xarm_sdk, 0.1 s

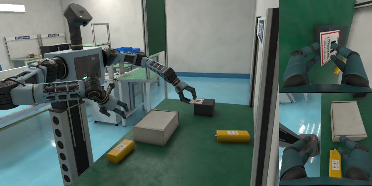R 388 -135 174, -5 69 -72, 100 6 -1, 69, tips 19 -43 131, 19 42 131, -19 42 131, -19 -43 131. L 577 405 86, 68 7 -73, 73 7 68, 27, tips 18 22 131, 19 -22 131, -19 -22 131, -19 22 131. Base. Camera 975 -894 543, -50 82 -29, 86 50 -7
right.set_servo_cartesian([388.1, -134.8, 174.3, -179.1, -44.2, 92.9])
right.set_gripper_position(525)
right.move_thumb(18.9, -42.7, 130.9)
right.move_index(18.6, 42.5, 131.0)
right.move_middle(-18.6, 42.4, 131.0)
right.move_ring(-18.6, -43.1, 131.3)
left.set_servo_cartesian([576.8, 405.3, 85.6, 137.0, -0.1, 96.0])
left.set_gripper_position(207)
left.move_thumb(18.3, 21.5, 130.7)
left.move_index(18.6, -21.8, 131.1)
left.move_middle(-18.6, -21.8, 131.0)
left.move_ring(-18.6, 21.7, 130.9)
base.move(0.0, 0.0, 0.0)

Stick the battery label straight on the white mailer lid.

right.set_servo_cartesian([388.3, -134.8, 174.1, -179.1, -44.2, 92.8])
right.set_gripper_position(522)
right.move_thumb(18.9, -42.8, 130.9)
right.move_middle(-18.6, 42.3, 131.0)
right.move_ring(-18.6, -42.6, 130.4)
left.set_servo_cartesian([576.7, 405.9, 85.4, 137.0, -0.2, 96.0])
left.set_gripper_position(168)
left.move_thumb(18.3, 17.5, 130.6)
left.move_index(18.6, -16.8, 131.1)
left.move_middle(-18.6, -16.8, 131.0)
left.move_ring(-18.6, 16.7, 130.9)
base.move(0.1, -0.1, 0.0)
